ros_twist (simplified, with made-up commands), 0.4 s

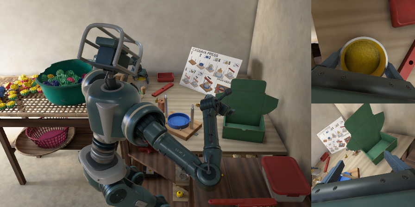R 465 -261 293, 82 33 -48, 21 -94 -28, 110. L 541 595 56, 31 18 -93, 50 -87 0, 100. Base. Camera -399 -959 986, 48 70 -53, 81 -58 -4

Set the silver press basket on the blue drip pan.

right_twist: {linear: {x: 0.000, y: 0.000, z: 0.000}, angular: {x: 0.00, y: 0.00, z: 0.00}}
right_gripper: {position: 0.110}
left_twist: {linear: {x: 0.004, y: -0.068, z: 0.093}, angular: {x: 0.00, y: 0.00, z: -0.04}}
left_gripper: {position: 0.090}
cmd_vel: {linear: {x: 0.000, y: 0.000}, angular: {z: 0.000}}
